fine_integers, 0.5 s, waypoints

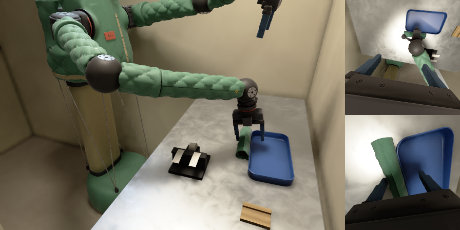R 959 -199 45, 19 2 -98, 97 12 19, 85. L 948 -143 453, -18 8 -98, -1 -100 -8, 110. Base. Camera 1059 -1034 579, -42 78 -47, 89 46 -4
95879,-19859,4453,19960,22511,2165,8450,94770,-14288,45257,-30496,6,2773,11000,0,0,0

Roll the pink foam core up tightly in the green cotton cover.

93796,-20190,4101,19925,22487,2188,2783,94712,-14368,45372,-30496,5,2769,11000,3,2,-1
